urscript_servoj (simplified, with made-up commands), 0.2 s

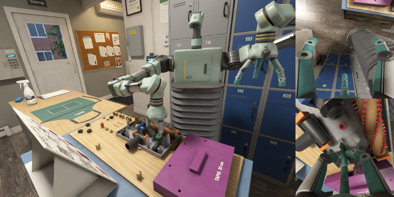R joints 71 41 -73 114 -149 122 112, 472 -191 62, 10 -1 -99, -9 100 -2, 0, tips 0 -7 146, 8 5 146, -7 3 146. L joints 127 52 -97 127 -97 115 -41, 343 225 287, 0 0 -100, 21 -98 0, 142, tips 0 82 147, 71 -41 147, -71 -41 147. Torso joints 369. Base. Camera 1006 -72 445, -91 -25 -34, -24 97 -7
right: servoj([1.2471, 0.7189, -1.2716, 1.9910, -2.5997, 2.1280, 1.9535])
right: rq_move(255)
right: set_thumb([0.000, -0.007, 0.146])
right: set_index([0.008, 0.005, 0.146])
right: set_middle([-0.007, 0.003, 0.146])
left: servoj([2.2132, 0.9014, -1.6899, 2.2181, -1.6972, 2.0150, -0.7160])
left: rq_move(0)
left: set_thumb([0.000, 0.082, 0.147])
left: set_index([0.071, -0.041, 0.147])
left: set_middle([-0.071, -0.041, 0.147])
set_torso([0.369])
set_base([0.000, 0.000, 0.0000])

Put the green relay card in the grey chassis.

right: servoj([1.2322, 0.7176, -1.2735, 1.9877, -2.6078, 2.1155, 1.9572])
right: set_thumb([0.000, 0.004, 0.140])
right: set_index([-0.006, -0.003, 0.137])
right: set_middle([0.007, -0.003, 0.137])
set_base([0.000, 0.000, 0.0004])
